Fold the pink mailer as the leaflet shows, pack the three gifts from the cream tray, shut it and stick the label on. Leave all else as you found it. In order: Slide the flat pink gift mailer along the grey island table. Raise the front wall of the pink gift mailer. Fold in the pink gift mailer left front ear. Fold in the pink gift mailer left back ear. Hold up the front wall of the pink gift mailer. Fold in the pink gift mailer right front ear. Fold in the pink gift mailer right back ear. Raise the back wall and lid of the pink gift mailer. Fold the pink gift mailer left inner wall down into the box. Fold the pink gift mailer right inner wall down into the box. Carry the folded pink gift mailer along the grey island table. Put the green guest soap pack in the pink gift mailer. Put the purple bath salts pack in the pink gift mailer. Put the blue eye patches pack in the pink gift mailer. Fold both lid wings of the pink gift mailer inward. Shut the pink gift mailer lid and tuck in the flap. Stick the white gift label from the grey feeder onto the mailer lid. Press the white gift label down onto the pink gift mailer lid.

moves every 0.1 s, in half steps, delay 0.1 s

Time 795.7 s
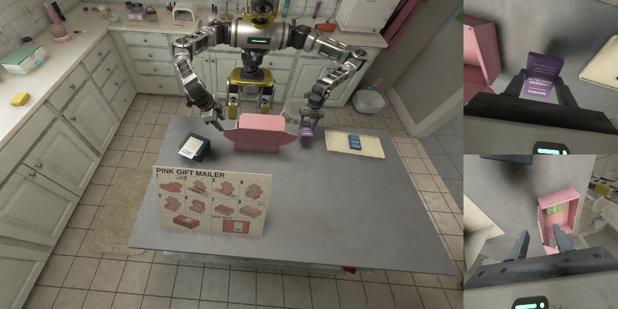C556 R491659398541591508509487599048e447614462 L594687418498598479600500491057e652629478

L385488500
L385496505e424504435
L385502507e419498438
L385506507
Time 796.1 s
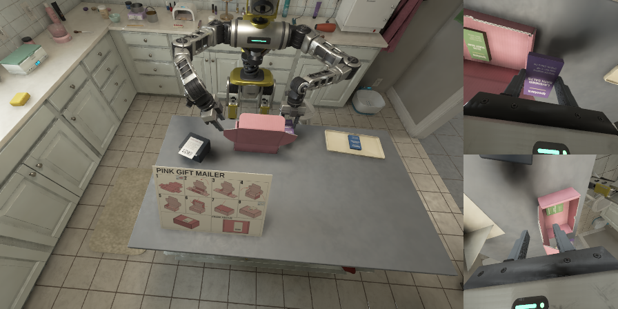C556 R491659397541591508509488599048e447614462 L569685418498598479600500491057e638630463

L393512504
L405520503
L439550499
L474576491
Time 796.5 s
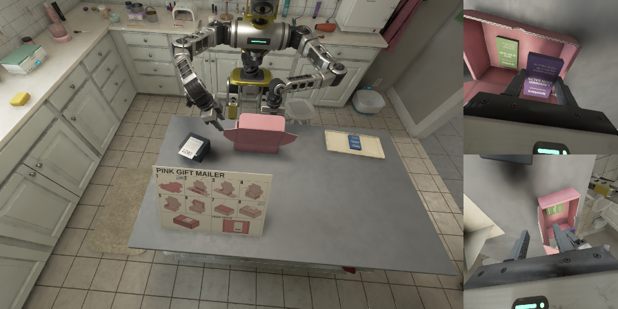C556 R491659397541591508509488599048e447614462 L547689419498598479600500491057e619632452

L496592487
L500590485e487538504
L500572492
L501548498
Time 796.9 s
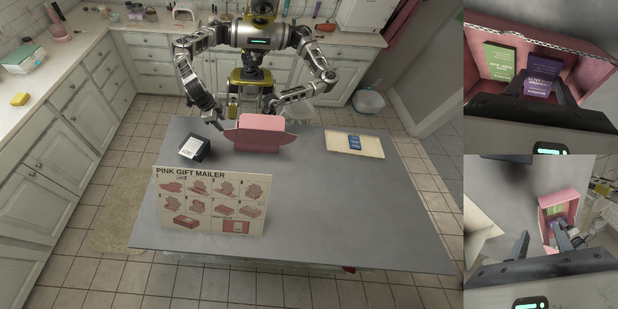C556 R491659397541591508509488599048e447614462 L546708417498598480600500491057e614641452

L502524501
L500506500
hold
hold
L500500500500500500512
